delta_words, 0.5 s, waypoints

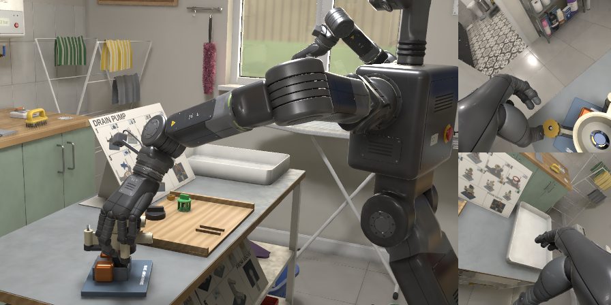R 237 169 1680, 0 100 0, -79 0 61, 96, tips 15 -12 123, 21 106 124, 4 106 125, -13 107 122, -28 104 102. L -194 412 946, -5 99 13, 53 -8 84, 33, tips 11 -22 124, 23 -70 125, 6 -70 126, -10 -40 66, -21 -39 60. Base. Camera 539, 1 23 97, 100 -4 0

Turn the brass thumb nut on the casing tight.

R left 1 tipaway 0 L left 23 away 15 tipaway 0 close 5t507495499i500501500m500500500r500500500l500500500 B500500500
